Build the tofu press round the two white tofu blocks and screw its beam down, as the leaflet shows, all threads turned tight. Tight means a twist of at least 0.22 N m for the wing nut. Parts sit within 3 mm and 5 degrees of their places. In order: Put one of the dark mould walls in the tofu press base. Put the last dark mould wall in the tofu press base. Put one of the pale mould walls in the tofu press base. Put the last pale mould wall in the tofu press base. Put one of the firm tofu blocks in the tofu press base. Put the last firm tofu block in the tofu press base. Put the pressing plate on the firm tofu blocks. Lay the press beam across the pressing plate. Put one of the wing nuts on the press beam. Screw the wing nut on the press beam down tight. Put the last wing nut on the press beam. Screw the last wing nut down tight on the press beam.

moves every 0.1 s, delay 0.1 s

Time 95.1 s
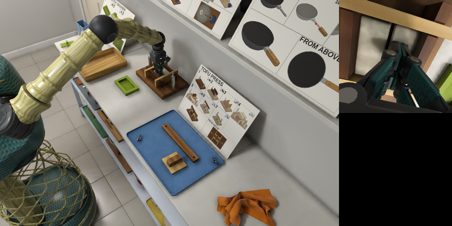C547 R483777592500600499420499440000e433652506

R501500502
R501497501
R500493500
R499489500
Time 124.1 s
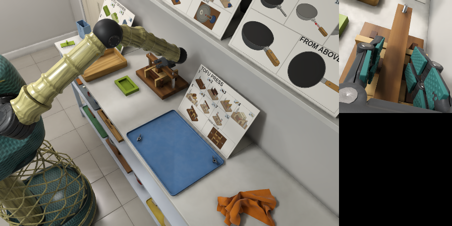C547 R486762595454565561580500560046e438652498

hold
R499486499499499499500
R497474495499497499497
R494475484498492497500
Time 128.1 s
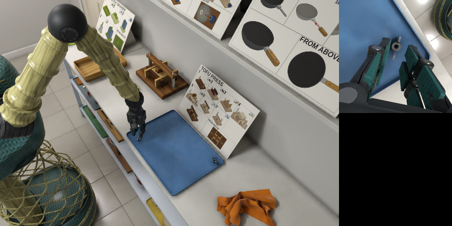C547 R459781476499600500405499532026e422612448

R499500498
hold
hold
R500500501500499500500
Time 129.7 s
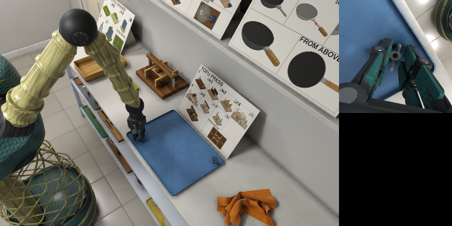C547 R459790476499600500405499531012e428618451

hold
hold
hold
R500488505500498500500
R501477513500496500500
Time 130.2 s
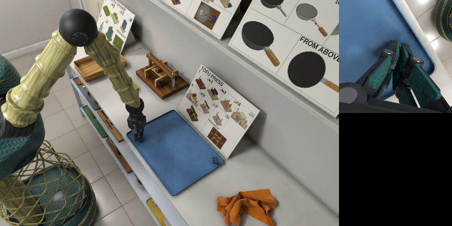C547 R459789476499600500405499531003e428618451

R501474527500491499500
R502476541500487500500
R503478547499485500500
R503480548500485500500
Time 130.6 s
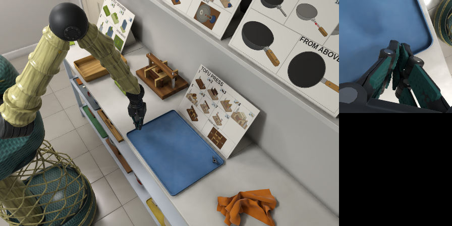C547 R460778490499600500401499516003e422613451

R502480548501485500500
R502480548501485500500
R502481549501484501500
R502482550500484501500
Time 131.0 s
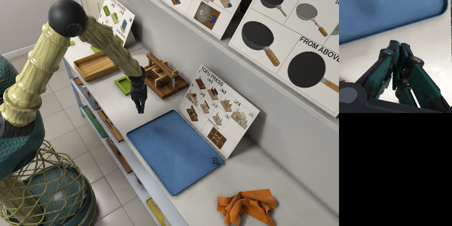C547 R461770511499600499400499492003e420612456

R503483549500485500500
R503483549501485500500
R502483549501484500500
R502484549501484500500
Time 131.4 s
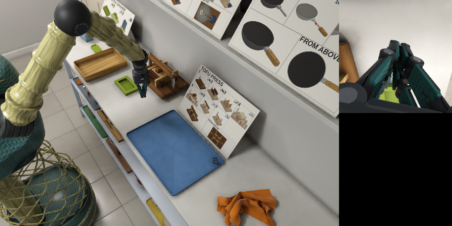C547 R463762532499600499405499469003e422615461

R502485549501484500500
R503485550501484500500
R503485550501484500500
R502486550501484500500
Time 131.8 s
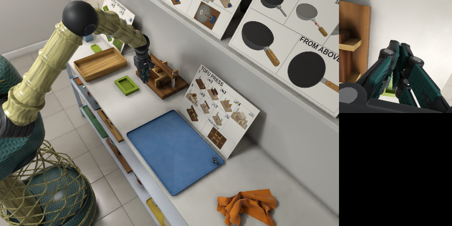C547 R464755554499600499416498446003e425620469

R502487550501485500500
R502488550500484500500
R503489550500484499500
R503489551501484499500
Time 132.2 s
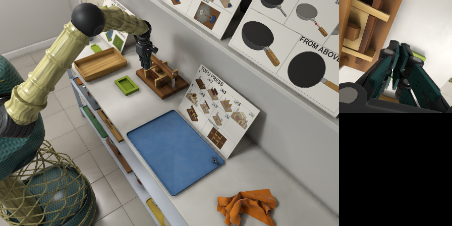C547 R465750576499600499431498427003e428627480

R502489551501484500500
R502490551501484500500
R503492551501484500500
R503493551501483500500
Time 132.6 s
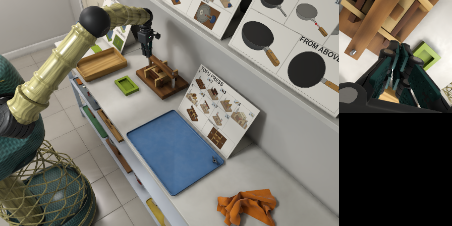C547 R467745599499600499451498413003e430637494

R502497547501484499500
R502502542501487499500
R501513527501492499500
R501521512
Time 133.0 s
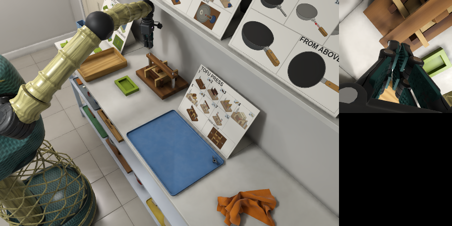C547 R468745618499600499471499404003e429650509

R502518502501499500500
R501510499
R499505499
R499502500
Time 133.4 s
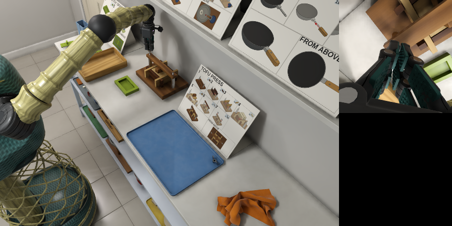C547 R468752620499600500473499404003e430655512

hold
R500500500
R500500499
R500500499
hold
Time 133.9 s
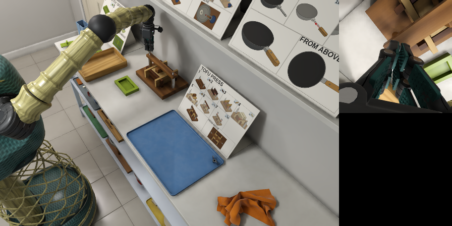C547 R468752620499600500473499404003e430655513

hold
R500501500
R500503500500500499500
R499504500
R498503500
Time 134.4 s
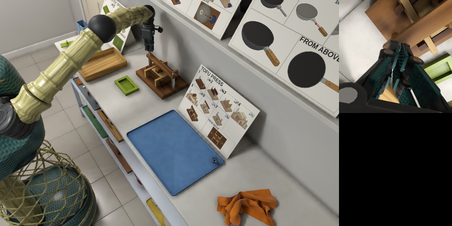C547 R468753619499600500473499404003e430655513

R499503500
R500503500
hold
R500502500
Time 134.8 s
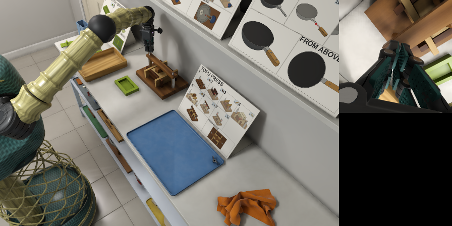C547 R468754619500600500473500404003e430655513

hold
hold
R499502500
R499504500
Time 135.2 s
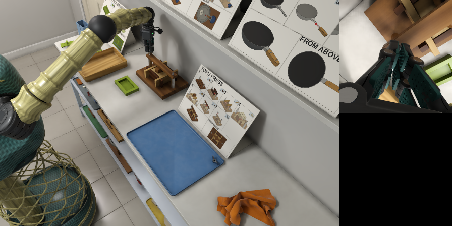C547 R468755620500600500473500404003e430656513

R500505500
R500504500
hold
R500501499500500500510
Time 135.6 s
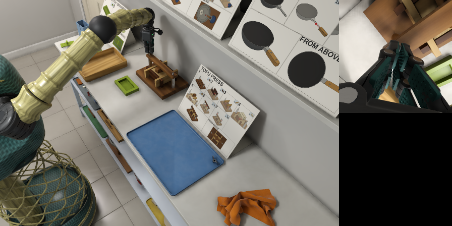C547 R468756620500600500473500404003e430657513

R500500499499500500506
R500497500
R500491501
R499485500500500499500
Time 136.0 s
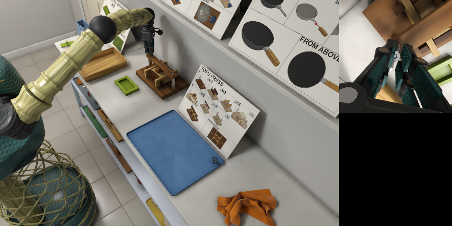C547 R468756619500600499473499404012e430657514

R497487496498500492500
R495493492496500485500
R493496492495500482500
R495496490495500481488
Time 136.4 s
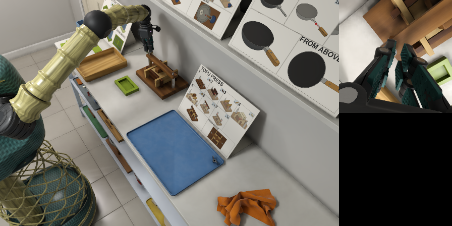C547 R467752618511599496473499404012e424649514

R499497488494500481500e464478513
R501498487494500481500e464483515
R502501490494500481500
R501504495495500481500
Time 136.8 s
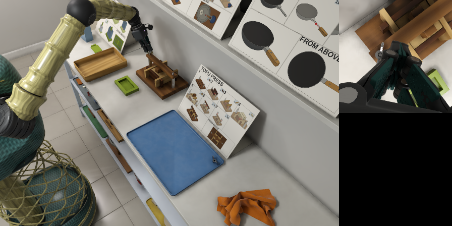C547 R467751613538592489473499404000e409640520

R496506500494500481500e467503524
R491506505495500482500e479509521
R490505513497500489500e495514514
R492501518e507515508
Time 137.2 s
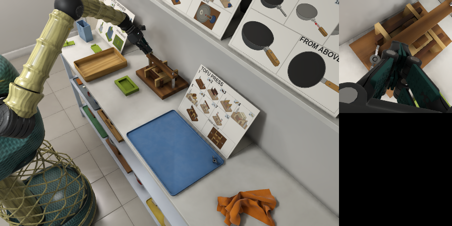C547 R465752613561577482473500404000e395640529

R496500512e508511504
Re503503501
R499500500
hold
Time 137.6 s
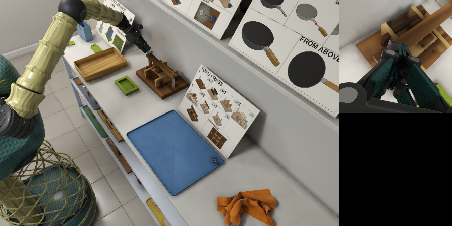C547 R463753617564575481473499404000e397644531

hold
hold
R500500500
R501501500
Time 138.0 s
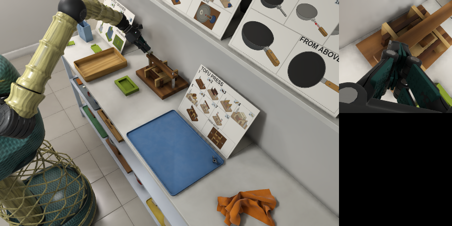C547 R463753618564575482473500404000e397644531

hold
hold
hold
R505499509
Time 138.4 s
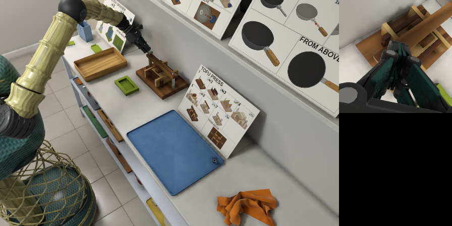C547 R464753617564575482473499404000e398644531

R511499519
R519500523
R525502519
R525502505
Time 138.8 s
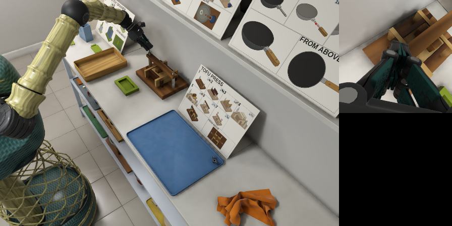C547 R468753624564575481473499404000e400650534

R521502490500500499500e512502493
R511501481
R499501477
R489499476
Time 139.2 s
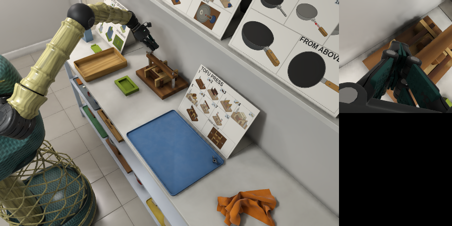C547 R476754622564575481472499404000e404652533

R482499476
R477500483
R474501495
R479502510e495502505
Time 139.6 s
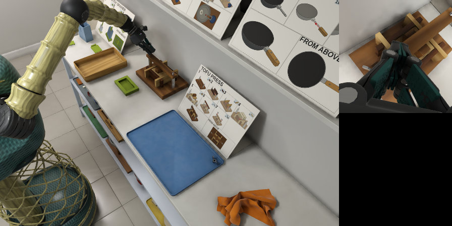C547 R470753613565574482473500404000e400643529

R489501521e507513507
R502500523e515520506
R512501522e515523507
R520500521
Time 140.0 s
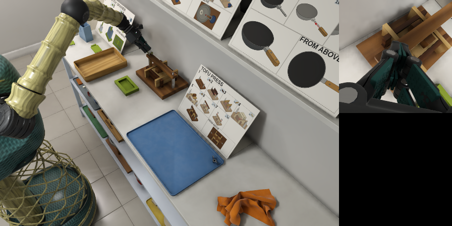C547 R465753620564574481472499404000e403649532

R526501518
R525503505
R520503490
R509501480
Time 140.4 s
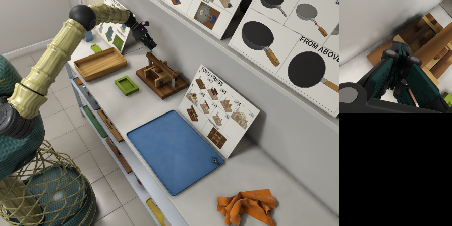C547 R474753626564575480472499404000e406655534

R498498476
R488498475e499478485
R481499476
R476500485
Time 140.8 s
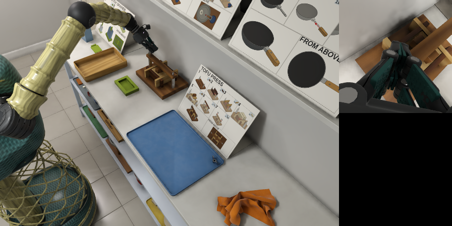C547 R474754616564574481473500404000e407648528

R474500497
R480502511
R489502521
R502501524
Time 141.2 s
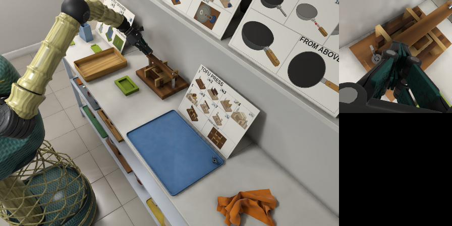C547 R464754614565574482473500404000e402644528

R512500523
R521500521e512524509
R527501517
R526503502
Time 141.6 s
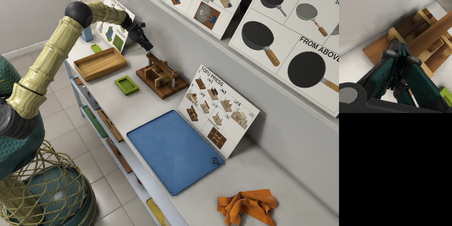C547 R468753624564574481472499404000e404653533

R518503488
R507500480
R498498476
R488499475
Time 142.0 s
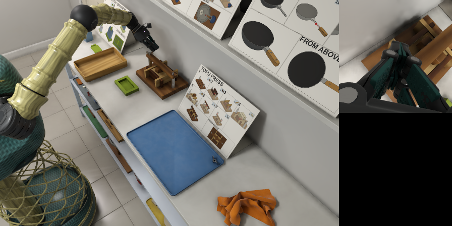C547 R476754621564574481472499404000e407653531

R480499476e494477487
R475500486
R475501500
R481502513
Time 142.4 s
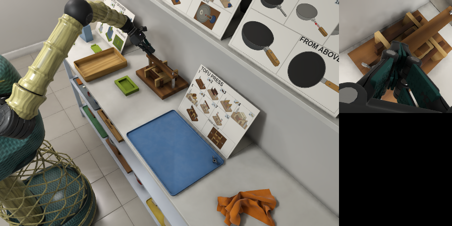C547 R469754612565574482473500404000e405644526

R491501522
R504500524
R512500522
R520501520
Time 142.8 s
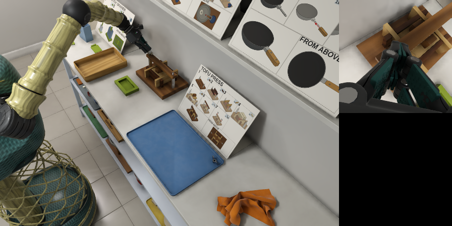C547 R465754620564574481472499404000e402648531

R527501516e514522506
R525502502
R519502487
R506501479
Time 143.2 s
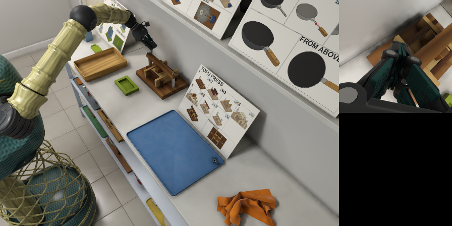C547 R474754626564575481472499404000e406656534

R496499475
R486499475
R480499476e494478487
R475500487
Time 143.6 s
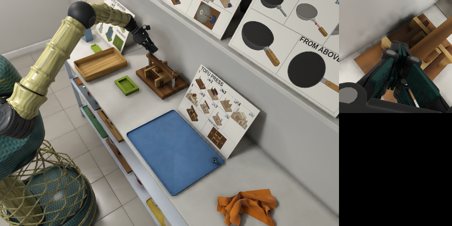C547 R474754616564574482473500404000e406648528

R475500499
R483495504
R493490504500500502500
R502490503502500508500
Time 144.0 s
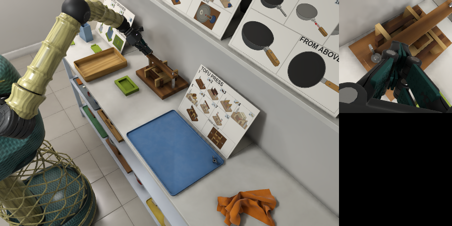C547 R464754613564574481473500404000e402643527

R505495503504500515520
R506500505505500518500
R505503506506500519537
R504503506506500519500
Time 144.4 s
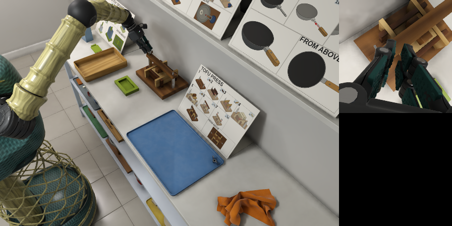C547 R466751615550586485473499404020e412644520

R504503505505500519525
R505503505505500519500
R505504505506500519500
R505504505506500519500e533528484
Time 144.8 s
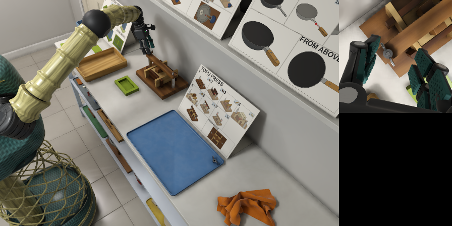C547 R467752617524597492473499404058e427652513

R503504504505497518500
R502504503502481511500
R500502502501464504500
R499499500500456501500
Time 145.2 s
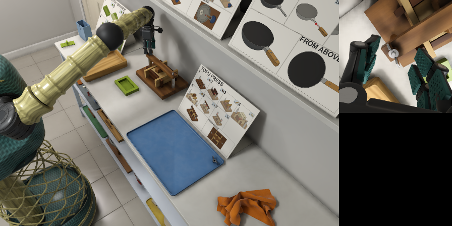C547 R469754619500600499485499401058e438662508

R500500499500457500500e510512494
R500508500500474500500
R500514502500491500500
R499509502
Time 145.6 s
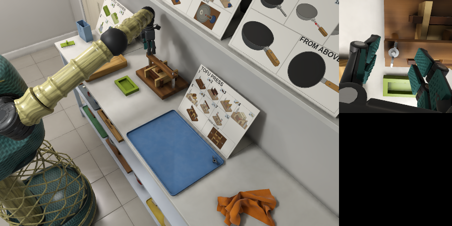C547 R469755619500600499540499408058e442667506

hold
hold
hold
R500501500500500500460
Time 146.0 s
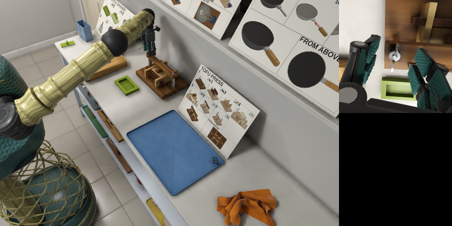C547 R469758619500600499541499409058e442668507

R499500500500500500460
R499500500500500500460
R500499500500500500463
hold
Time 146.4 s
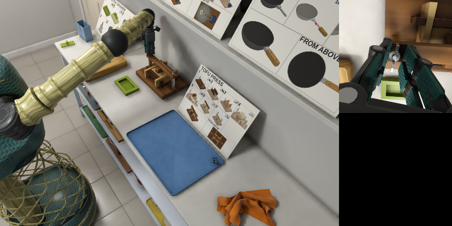C547 R468758619500600499541499409017e442668507

R500500500
R501500499500504500500
R501500499500519500500
R501500499500536500500
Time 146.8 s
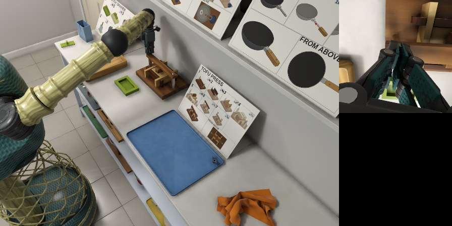C547 R468758620500600499539500408003e442668507

R501500499500544500500
R501500499499546500500e492492505
R501500499499546500500
R501500499500546500500
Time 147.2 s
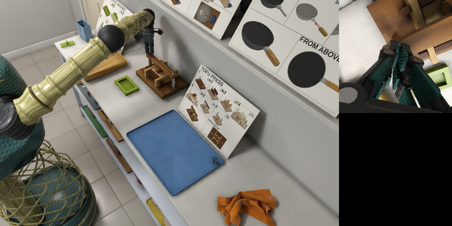C547 R468758620500600499472499404003e437663509

R501500499500546500500
R501500500500543500500
R501500500500528500500
hold
